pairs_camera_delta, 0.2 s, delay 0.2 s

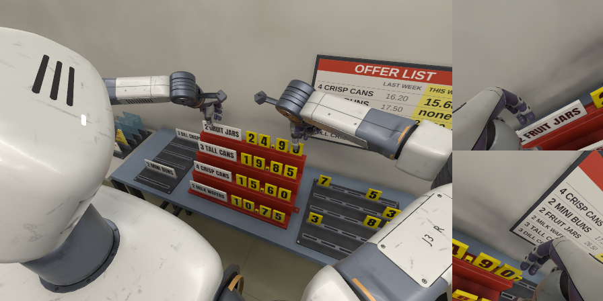R 223 -31 713, 10 74 66, 59 -58 56, 39, tips 14 19 125, 24 73 126, 6 74 125, -10 41 64, -22 40 56. L -41 -103 829, 13 69 71, -34 70 -62, 39, tips 15 -19 125, 24 -72 126, 7 -74 126, -10 -41 60, -22 -40 55. Base. Camera 1571, -8 -73 -67

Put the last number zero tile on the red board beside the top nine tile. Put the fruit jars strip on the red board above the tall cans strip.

R: position x=-6 y=+37 z=-77 rotation rx=-0.3 ry=-7.9 rz=-5.1 grip=+2 thumb thumb_x=+0 thumb_y=-1 thumb_z=+0 index index_x=+0 index_y=+2 index_z=-1 middle middle_x=+0 middle_y=+1 middle_z=+0 ring ring_x=+0 ring_y=+0 ring_z=+2 little little_x=+0 little_y=+0 little_z=+2 | L: position x=-67 y=+23 z=-52 rotation rx=-2.7 ry=+2.1 rz=+6.5 grip=+1 thumb thumb_x=+0 thumb_y=+0 thumb_z=+0 index index_x=+0 index_y=-2 index_z=-1 middle middle_x=+0 middle_y=-1 middle_z=+0 ring ring_x=+0 ring_y=+1 ring_z=+6 little little_x=+0 little_y=+2 little_z=+4 | base forward=+0 left=+0 turn_left=+0.0
